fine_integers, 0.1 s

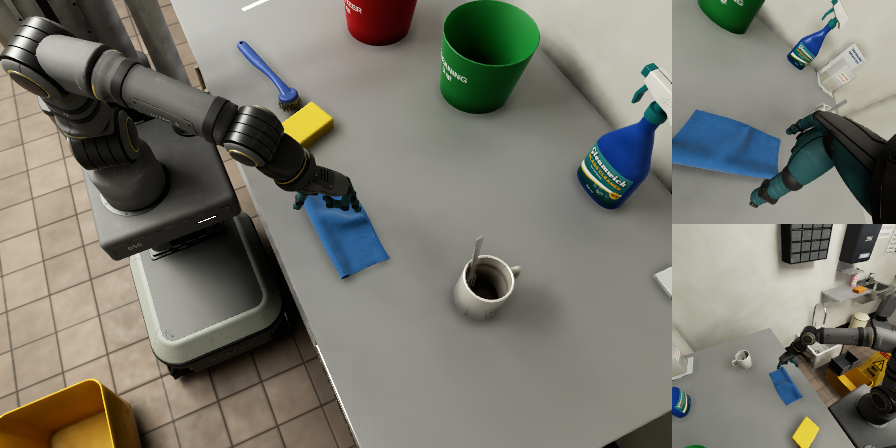R 381 316 121, -3 -9 -100, 42 90 -9, 60, tips 13 -10 103, 12 89 104, 5 37 62. Camera 784 173 842, -45 17 -88, 40 92 -2
38067,31622,12066,-6683,-30529,1452,5979,1250,-958,10324,1237,8880,10384,544,3682,6211

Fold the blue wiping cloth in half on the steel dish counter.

37990,31079,12390,-7185,-30335,1348,6061,1254,-1082,10291,1244,8916,10386,542,3676,6215
